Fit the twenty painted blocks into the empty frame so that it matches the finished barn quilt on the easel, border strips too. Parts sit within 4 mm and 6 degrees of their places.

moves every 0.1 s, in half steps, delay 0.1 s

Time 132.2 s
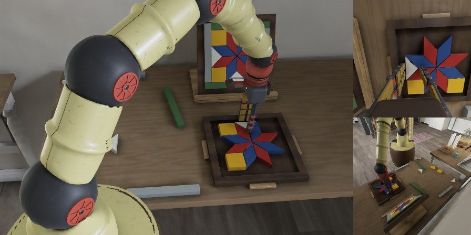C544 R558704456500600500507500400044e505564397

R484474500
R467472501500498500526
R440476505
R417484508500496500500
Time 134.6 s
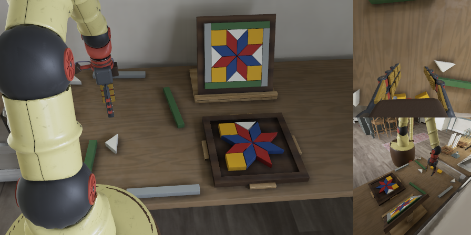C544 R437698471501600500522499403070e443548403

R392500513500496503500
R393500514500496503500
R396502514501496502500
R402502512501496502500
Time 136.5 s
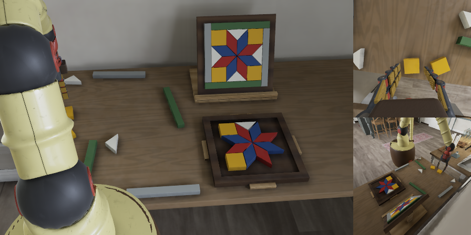C544 R396700477500600500527500404070e421555407

R500512500
R500526503
R501536502
R501532502
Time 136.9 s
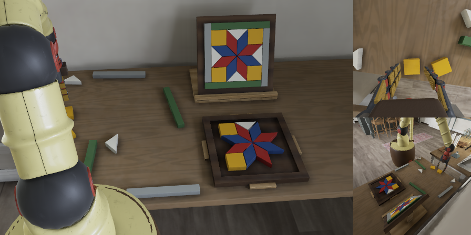C544 R396704477500600500527500404070e421557408

R500522497
R500508497
hold
hold
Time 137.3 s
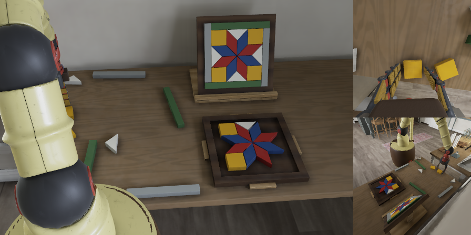C544 R396709477500600500527500404070e420561411

R503496497500500500478
hold
hold
R502496499
hold
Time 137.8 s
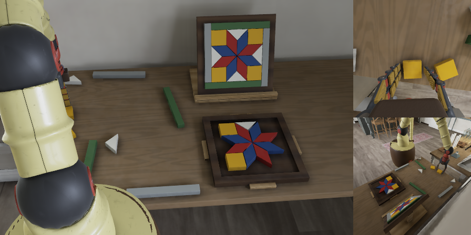C544 R396709477500600500527500404070e420561411

hold
hold
hold
hold
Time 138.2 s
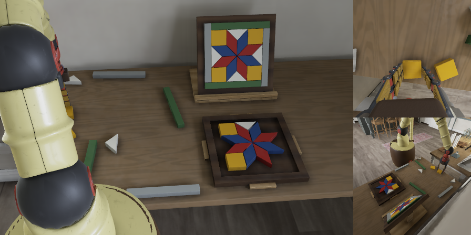C544 R396709477500600500527500404055e420561411

R502498499500500500492
R502494499
R502480499
R503464497
R506450498500500500504
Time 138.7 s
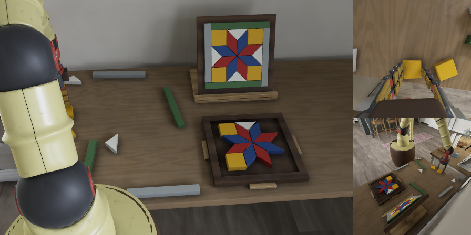C544 R396708477500600500527500404054e420560410

R515444496500498500500
R535452495500492500500
R558466492500486500500
R584480489500482500500
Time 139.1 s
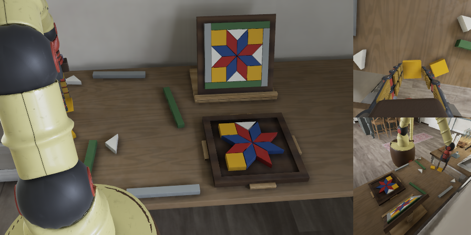C544 R399698477500600500530500405054e423553406

R602490487500478500500
R610496486500476500500
R611498485499476498500
R613498484499476498500
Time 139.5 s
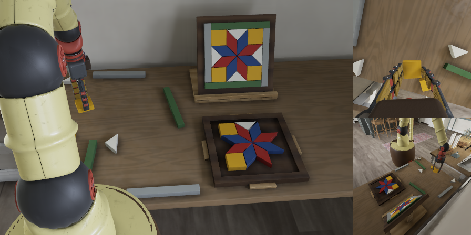C544 R416696475499600501542501409054e434549403

R612496486500476497500
R611496485500478497500
R611496485500478497500
R611496485500476497500
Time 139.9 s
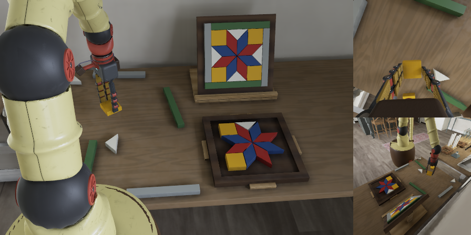C544 R443696472499600500559501419054e445547402

R613498484499476498500
R613498484499476498500
R612498486502478499500
R610498486502478499500
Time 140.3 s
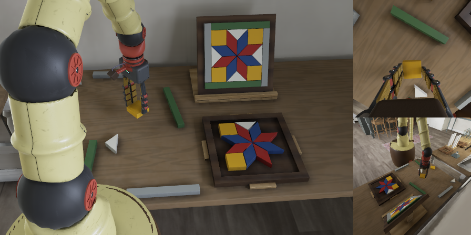C544 R467696469499600500573500431054e457547400

R611498485500476497500
R610496486500476497500
R610496486500478497500
R610496486499478498500
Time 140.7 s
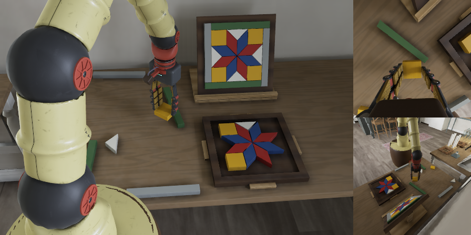C544 R491696466499600501584501445054e469548399

R610496486499476498500
R610496486500476497500
R608498485500476497500
R608496485500476497500
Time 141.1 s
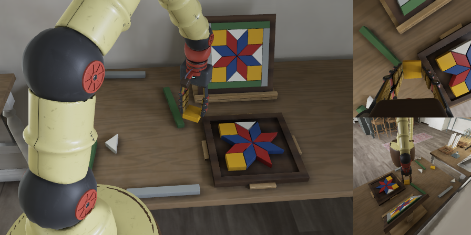C544 R515696463499600500592501460054e482551398

R610496486500478497500
R607496486500478497500
R607498486502476499500
R610500486502476499500
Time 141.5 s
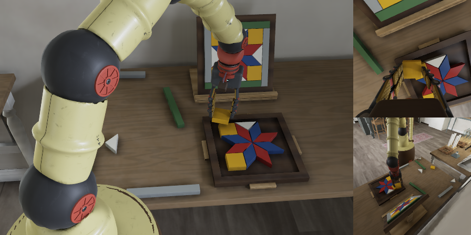C544 R539696460499600500597501477054e494556397

R608504485500478497500
R605504487500478497500
R597506486500478497500
R579504490500480497500
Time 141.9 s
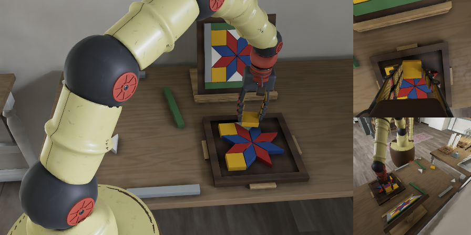C544 R563697458499600500600501494054e506563396

R558502492500484497500
R533498494502490496500
R512498496502496499500
R502496499
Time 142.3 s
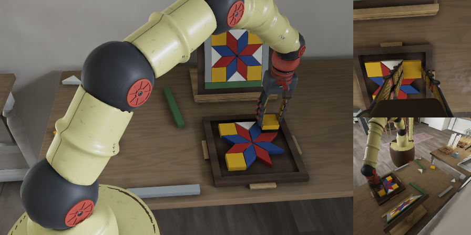C544 R576699456500600500600500506054e513569396

hold
hold
hold
hold
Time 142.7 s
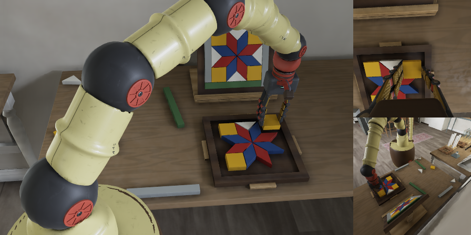C544 R577699456500600500600500507054e514570396

hold
R497496497
R495496497
hold
R495494497
hold
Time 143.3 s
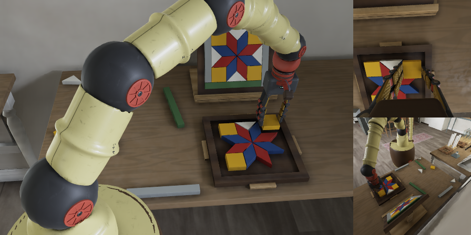C544 R577699456500600500600500507054e514569396

hold
hold
hold
R499496498
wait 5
R499502498
R500510500500498500500
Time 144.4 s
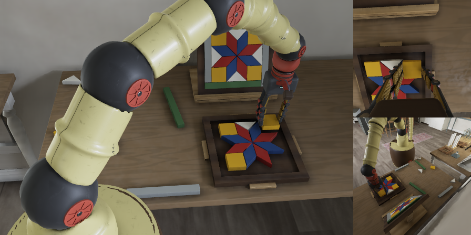C544 R577699456500600500600500507054e514569396

R500514500
R499514498
R497512497
R495510497
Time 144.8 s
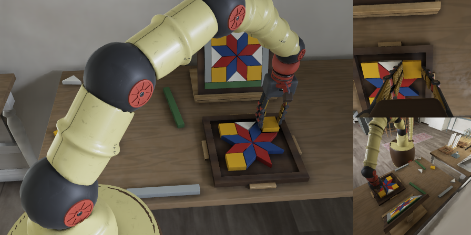C544 R577702457500600500600500508054e514571397

R493504495
R492500493
R493496495
R495498497500500500510
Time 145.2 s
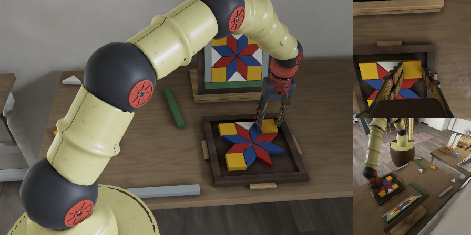C544 R576704456500600500600500508054e514572397

R497498497500500500506
hold
hold
hold
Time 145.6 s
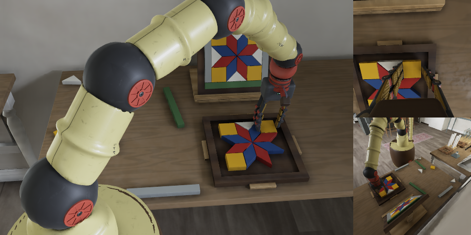C544 R576705456500600500600500508061e514572397

hold
hold
hold
R497488500
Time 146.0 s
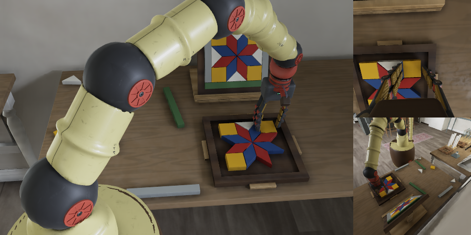C544 R576705456500600500600500508061e514572397

R494480499
R484474503
R471474508500498500478
R448476519500496500500
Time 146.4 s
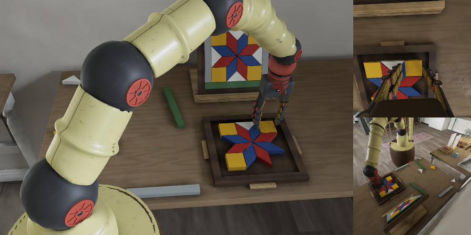C544 R574701456500600500600500508061e513570396

R425482527500496500500
R411488533500494500500
R402494535500494500500
R400498535500494500500
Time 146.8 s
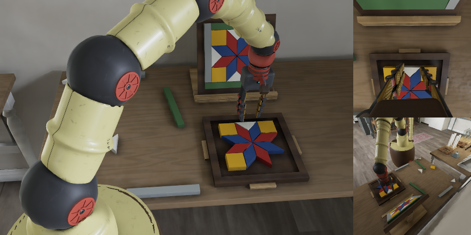C544 R557699463501600500599499512043e505564398

R402496535501494502500
R402496535500494503500
R402496535500494503500
R401496536501492502500
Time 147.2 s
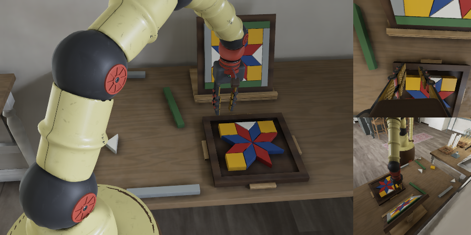C544 R536699471500600500599500516039e494561403

R401496536501492502500
R401498536500494500500
R404500537500494500500
R405502535501494502500
